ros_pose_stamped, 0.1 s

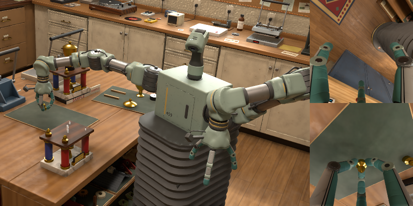R 297 -762 56, 0 1 -100, -73 -68 0, 20, tips 0 -18 146, 15 9 146, -16 9 146. L 326 362 302, 0 0 -100, 0 -100 0, 142, tips 0 82 147, 71 -41 147, -71 -41 147. Base. Camera 1268 1001 1019, -65 -64 -41, -73 68 9
right_pose: {position: {x: 0.2970, y: -0.7623, z: 0.0555}, orientation: {x: -0.917, y: 0.398, z: 0.002, w: 0.003}}
right_gripper: {position: 0.0199}
right_thumb: {thumb_x: 0.0000, thumb_y: -0.0175, thumb_z: 0.1459}
right_index: {index_x: 0.0154, index_y: 0.0093, index_z: 0.1459}
right_middle: {middle_x: -0.0157, middle_y: 0.0095, middle_z: 0.1457}
left_pose: {position: {x: 0.3264, y: 0.3624, z: 0.3023}, orientation: {x: -1.000, y: 0.000, z: 0.001, w: 0.000}}
left_gripper: {position: 0.1421}
left_thumb: {thumb_x: 0.0000, thumb_y: 0.0820, thumb_z: 0.1466}
left_index: {index_x: 0.0711, index_y: -0.0410, index_z: 0.1465}
left_middle: {middle_x: -0.0711, middle_y: -0.0410, middle_z: 0.1465}
base: {forward: 0.0000, left: 0.0000, turn_left: 0.000}

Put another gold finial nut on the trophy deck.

right_pose: {position: {x: 0.3044, y: -0.7005, z: 0.1068}, orientation: {x: -0.972, y: 0.233, z: -0.002, w: 0.000}}
right_gripper: {position: 0.0051}
right_thumb: {thumb_x: 0.0000, thumb_y: -0.0093, thumb_z: 0.1426}
right_index: {index_x: 0.0046, index_y: 0.0029, index_z: 0.1406}
right_middle: {middle_x: -0.0049, middle_y: 0.0031, middle_z: 0.1405}
left_pose: {position: {x: 0.3264, y: 0.3625, z: 0.3022}, orientation: {x: -1.000, y: 0.000, z: 0.001, w: -0.001}}
base: {forward: -0.0001, left: 0.0000, turn_left: 0.000}
